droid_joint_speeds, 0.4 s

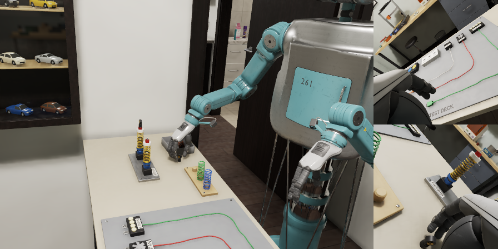R joints -13 34 3 106 25 -52 15, 383 -388 27, -1 0 -100, 100 -8 -1, 28, tips 15 25 124, 23 68 125, 6 69 125. L joints 6 6 -18 132 -6 -96 17, 402 162 173, 0 0 -100, -100 0 0, 96, tips 15 12 123, 21 -106 124, 4 -106 125. Torso joints 367. Base. Camera 1147 507 645, -61 -69 -38, -76 64 6

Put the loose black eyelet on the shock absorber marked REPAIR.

[0.01, -0.03, -0.03, -0.07, -0.02, 0.06, -0.02, 0.72, 0.000, 0.004, 0.000, 0.000, -0.002, 0.000, 0.001, -0.003, 0.000, 0.00, 0.00, 0.00, 0.00, 0.00, 0.00, 0.00, 0.00, 0.000, 0.000, 0.000, 0.000, 0.000, 0.000, 0.000, 0.000, 0.000, 0.000, 0.000, 0.000, 0.000]
